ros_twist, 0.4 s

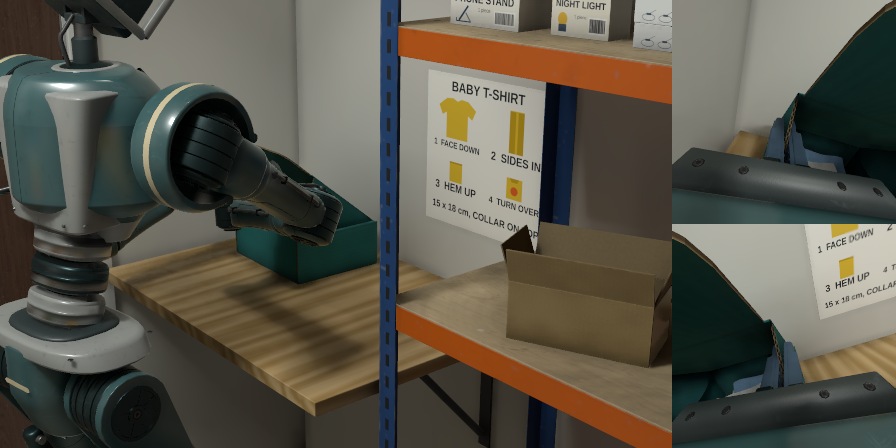R 587 30 164, 96 -27 -5, -27 -96 -6, 3. L 635 240 162, 98 -17 -6, -17 -98 7, 3. Base. Camera -862 -1271 754, 71 63 -31, 66 -76 -1

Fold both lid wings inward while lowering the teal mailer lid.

right_twist: {linear: {x: -0.006, y: 0.001, z: -0.006}, angular: {x: -0.01, y: -0.05, z: 0.00}}
right_gripper: {position: 0.006}
left_twist: {linear: {x: -0.004, y: 0.001, z: -0.007}, angular: {x: -0.02, y: -0.06, z: 0.01}}
left_gripper: {position: 0.006}
cmd_vel: {linear: {x: 0.000, y: 0.000}, angular: {z: 0.000}}
